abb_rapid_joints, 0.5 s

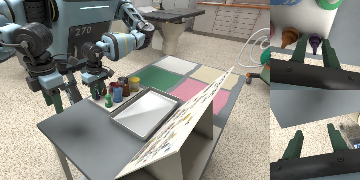R joints 100 80 -79 122 86 -88 -48, 393 -393 151, -1 0 -100, 100 -1 -1, 50. L joints 95 -15 -97 86 69 -87 102, 317 -166 40, 1 0 -100, -1 -100 0, 30. Torso joints 412. Base. Camera 837 -552 472, -51 67 -54, 78 62 3
T_ROB_R: MoveAbsJ [99.9,80.1,-78.9,121.9,85.6,-87.8,-47.7], vmax, fine, tool0;
T_ROB_R: g_MoveTo 49.9;
T_ROB_L: MoveAbsJ [94.6,-14.5,-97.4,86.0,68.8,-86.8,102.1], vmax, fine, tool0;
T_ROB_L: g_MoveTo 30.0;
Set_torso [412.2];
Set_base [0.0,0.0,0.0];

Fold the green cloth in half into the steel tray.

T_ROB_R: MoveAbsJ [99.8,78.1,-78.8,124.0,85.0,-88.3,-43.7], vmax, fine, tool0;
T_ROB_L: MoveAbsJ [98.4,-14.3,-94.2,89.2,72.3,-89.9,103.8], vmax, fine, tool0;
